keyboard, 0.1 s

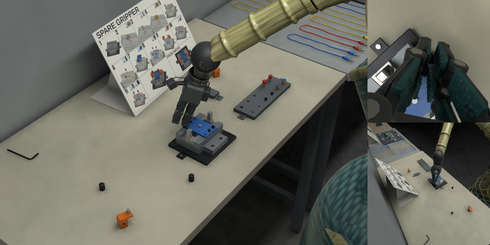R -3 1079 1357, -29 96 2, 9 0 100, 8. Base. Camera 1164, 0 63 78, 100 0 0

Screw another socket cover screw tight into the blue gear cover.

> d1 w2 e9 x8
